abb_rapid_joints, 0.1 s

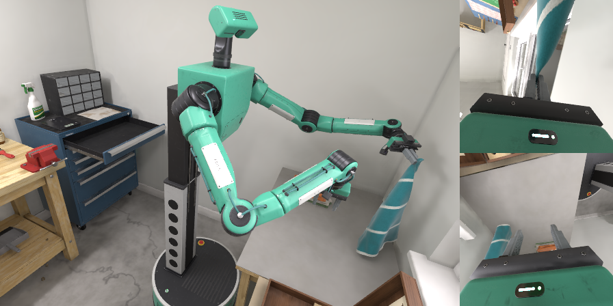R joints 48 29 -46 101 64 -101 -38, 586 -125 1181, 0 25 -97, -100 -1 0, 60. L joints 64 17 -30 46 100 -64 -66, 874 139 1334, 39 -88 -27, 91 41 -2, 5. Torso joints 921. Base. Camera 496 -946 1740, -31 83 -47, 91 40 10
T_ROB_R: MoveAbsJ [48.0,28.8,-45.9,100.5,64.4,-101.4,-37.7], vmax, fine, tool0;
T_ROB_R: g_MoveTo 60.0;
T_ROB_L: MoveAbsJ [64.0,17.4,-29.8,46.0,100.4,-64.1,-66.1], vmax, fine, tool0;
T_ROB_L: g_MoveTo 4.8;
Set_torso [921.3];
Set_base [0.0,0.0,0.0];

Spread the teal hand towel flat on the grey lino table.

T_ROB_L: MoveAbsJ [64.0,17.4,-29.8,45.9,100.5,-64.3,-66.2], vmax, fine, tool0;
T_ROB_L: g_MoveTo 0.0;
Set_base [0.1,0.1,0.0];
